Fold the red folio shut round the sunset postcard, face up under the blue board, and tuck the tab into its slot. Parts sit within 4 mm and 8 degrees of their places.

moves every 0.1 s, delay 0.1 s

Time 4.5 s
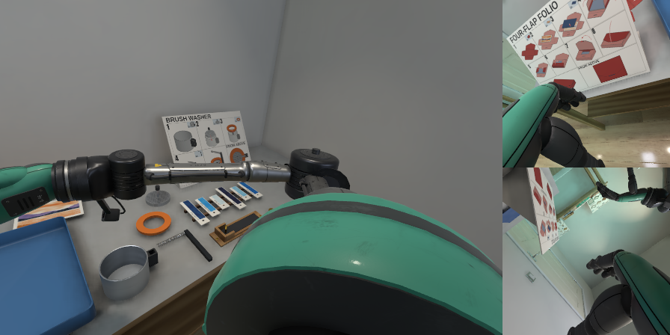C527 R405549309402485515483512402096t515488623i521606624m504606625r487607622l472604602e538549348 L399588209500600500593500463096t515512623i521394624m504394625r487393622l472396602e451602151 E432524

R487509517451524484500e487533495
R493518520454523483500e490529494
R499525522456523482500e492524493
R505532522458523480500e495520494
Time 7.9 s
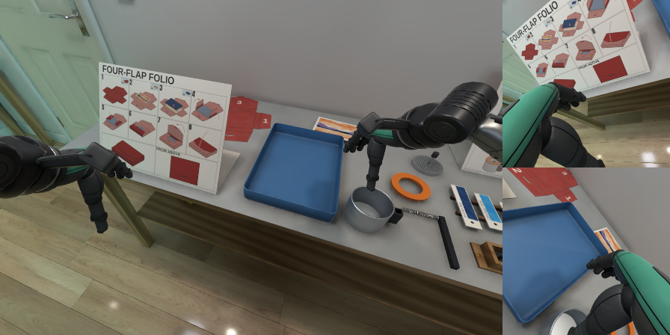C545 R567586337500600500496500600096t515488623i521606624m504606625r487607622l472604602e621559249 L442581314500600500504500400096t515512623i521394624m504394625r487393622l472396602e412595243 E498537

hold
hold
hold
hold
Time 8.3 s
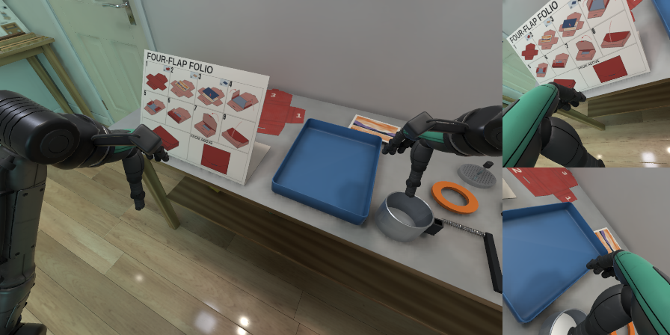C546 R577585330500600500506500600096t515488623i521606624m504606625r487607622l472604602e623559237 L451580320500600500494500400096t515512623i521394624m504394625r487393622l472396602e414595252 E504538

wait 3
Li501500500r500508501l500501501
Li502500500m501500500r500538496l502520507
Lm502500500r502563471l505552498
Li502500500r502554450l507563471
Lr502527451l505542452
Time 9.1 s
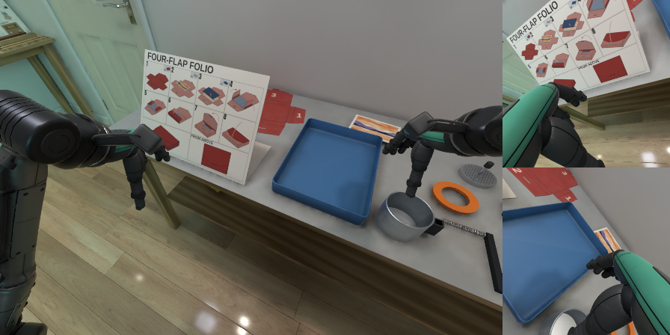C546 R577585330500600500506500600096t515488623i521606624m504606625r487607622l472604602e623559237 L451580320500600500495500400096t515512623i523394624m505394625r488446607l475434607e414595252 E504538

Lr501505472
Ll500500482
hold
L502491501498501500500t500495501i500509501m500506500r500500499l501500498e495492513
